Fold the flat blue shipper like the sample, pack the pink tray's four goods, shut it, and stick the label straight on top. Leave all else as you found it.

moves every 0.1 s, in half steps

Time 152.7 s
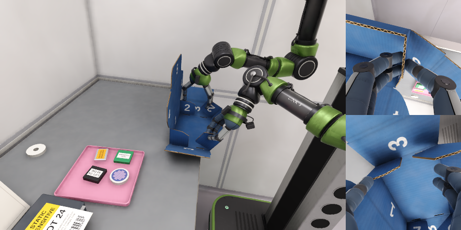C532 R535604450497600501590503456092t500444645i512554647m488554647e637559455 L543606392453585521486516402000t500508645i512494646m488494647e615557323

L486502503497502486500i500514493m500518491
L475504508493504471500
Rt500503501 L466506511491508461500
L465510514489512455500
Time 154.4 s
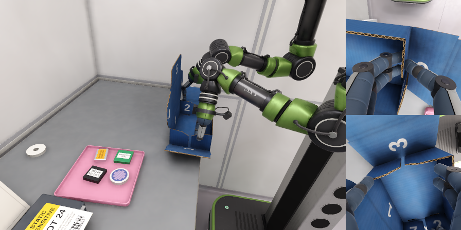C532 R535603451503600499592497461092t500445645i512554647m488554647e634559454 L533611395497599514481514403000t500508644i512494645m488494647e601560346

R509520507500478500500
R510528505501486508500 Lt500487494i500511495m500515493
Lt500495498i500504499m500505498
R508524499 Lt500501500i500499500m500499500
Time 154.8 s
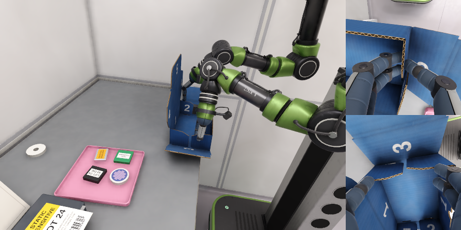C532 R536604452498600500595502470092t500445646i512554646m488554647e638558454 L533611395497599514481514403000t500508644i512493646m488494647e601560346

Lt500502500i500498500m500498500
Lt500503500i500497500m500497500
Lt500504500i500496500m500496500
Lt500510500i500491500m500489499
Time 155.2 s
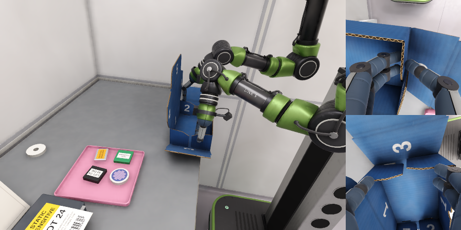C532 R536604452499600500596501471092t500445646i512554646m488554647e638558454 L534612394497599514481513403005t500511644i512490646m488490647e602560345

Ri500501502 Lt500508501
Lm500493500
Rt500502500 Lt500502501i500497501
R506522500499500498500 L500496500502500499500t500505500i500494500m500496500
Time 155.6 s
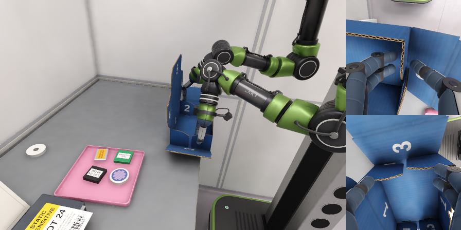C532 R536604452499600500596501471091t500445646i512554646m488554647e638558454 L534612394497599514481513403021t500519645i512482646m488481647e602560345

L501472497513498501500t500509500i500490500m500492500
L503444490526498501500
L502420473537498501500t500505500
L502410456540498497500
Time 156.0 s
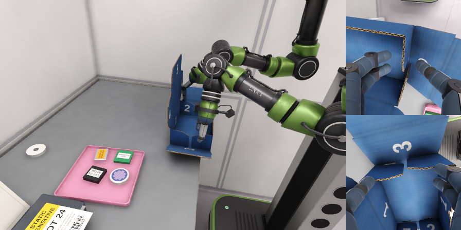C532 R536604452499600500596501471091t500446645i512555646m488554647e638558454 L534607394496597522482521404036t500527645i512474646m488474647e605560342

Rt500501501 L499408432540500493500t500501500m500499500
L494414414541502490500
L492434402542502488500
Rt500501501 L490458397544502487500
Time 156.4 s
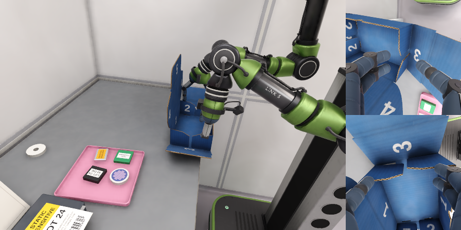C532 R536604452499600500596501471092t500445646i512554646m488554647e638558454 L534591381501588547483547413039t500528645i512472646m488473647e612559340

L489484395544502487500
L489502395545504489500
Ri500500502 L490518397545502489500
L492530402543500490500
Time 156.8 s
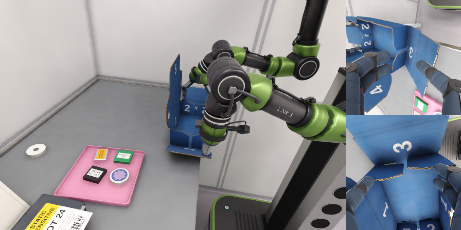C532 R536604452499600500596501471093t500444646i512555647m488554647e638558454 L532589365508573568486569429039t500528645i512472646m488473647e613559345

R505524502t500502500i500499501 L500558416538496494500
Rt500501500i500500501 L506584433534492500500
Rt500504500i500497500m500497500 L515610449529488504500
Rt500509501i500493501m500494501 L517618461526486505500
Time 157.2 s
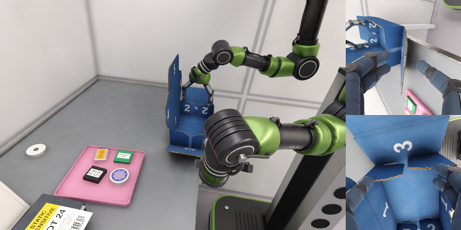C532 R536604452499600500596501471093t500444645i512556646m488553647e638558454 L533600353507556583489583445039t500528645i512472646m488473647e611559347

Rm500494500 L514590475
Rt500505501i500494501m500498500 L508550488507494502500
Rt500501501i500496501m500501500
Rt500500501m500503500
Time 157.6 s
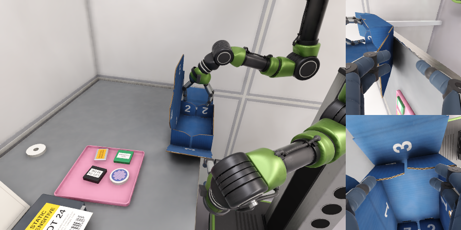C532 R536604452499600500596501471086t500448646i512555646m488549647e638558454 L535611349502549587491587451039t500528645i512472646m488473647e612559348

Rt500499500i500497501m500503500
hold
Rt500499500i500498501m500502500 L498500501500500500500
Rt500499500
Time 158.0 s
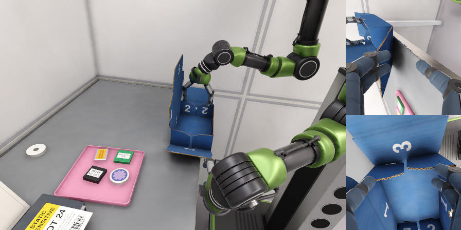C532 R536604452499600500596501471089t500447645i512554646m488552647e638558454 L535611349502550587491586451039t500528645i512472646m488473647e612559348

Ri500499501
hold
hold
Rt500500501
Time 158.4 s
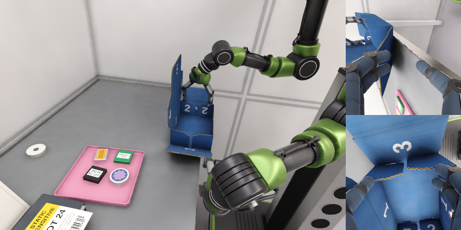C532 R536604452499600500596501471091t500446645i512555645m488552647e638558454 L535611349502550587491587451039t500528645i512472646m488473647e612559348

Rm500501500 L501504513
L505510535500498500500
L507506562502498499500
L503482580506498498500
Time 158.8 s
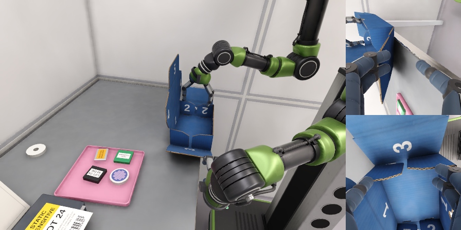C532 R536604452499600500596501471093t500444645i512555645m488553647e638558454 L535612355501549587491587451039t500528645i512472646m488473647e614559349

L498454589510500498500
L493434593512500498500
L492432595512500498500
L492440602510498498500
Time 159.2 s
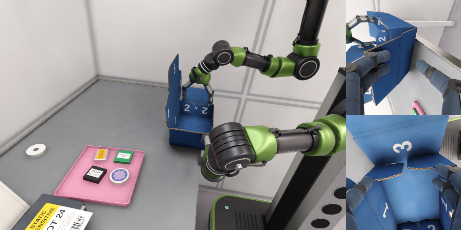C532 R536604452498600500596502471093t500443645i512555645m488553647e638558454 L534603370502544590492589456039t500528645i512472646m488473647e618559348

L492452606504498500500t500505500i500494501m500495500
L490468607497496503500i500493501
L488482601487496505500t500506500i500491501m500494500
L487496589473496508500i500493500m500496500
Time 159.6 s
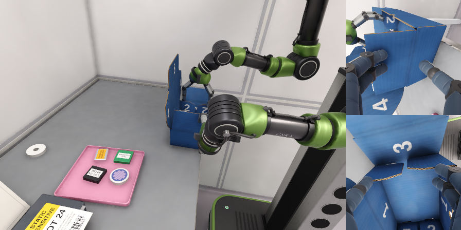C532 R536604452498600500596502471093t500443645i512555645m488553647e638558454 L533597387500547588492588453050t500534645i512466647m488468647e620558344

L488508573461496511500i500494500
L493516554455498511500
L499522541451498511500i500498500
L502526532451498511500
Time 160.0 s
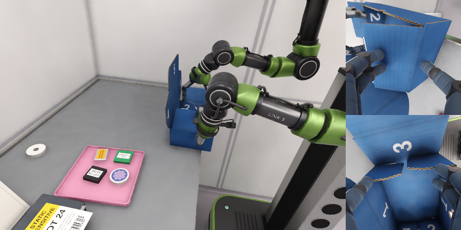C532 R536604452498600500596502471093t500443645i512555645m488553647e638558454 L532600395495567574488573433054t500535645i512462647m488466647e618558340

L502530527451498513500t500497500i500504500m500503500
L502532523451496513500i500505500
L503538518450496515500
L503542514452494519500i500505500
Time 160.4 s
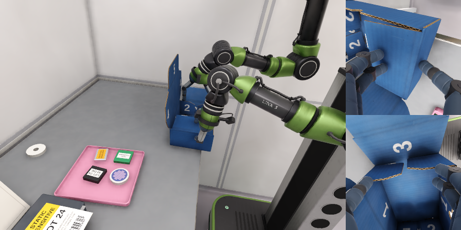C532 R536604452498600500596502471093t500443645i512555645m488553647e638558454 L532606398489584553485551415050t500533645i512462647m488468647e614559338

L502548510455494522500t500495500i500512500m500505500
L501552504459492527500i500501500m500505500
L502550499462492528500t500499500i500498500m500505500
L500538496465494525500t500498500i500502500m500502500
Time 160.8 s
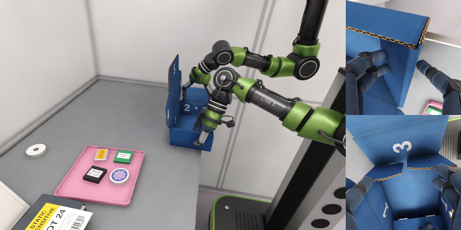C532 R536604452499600500596501471094t500443645i512555645m488553647e638558454 L532614398474591531483528405044t500529645i512465647m488472647e611559337

L500524494469498519500t500495499i500507499m500505499
L497516493471500513500
L497512493470500512500t500495499i500505499m500505499
L495510493472498511500i500505499m500505499
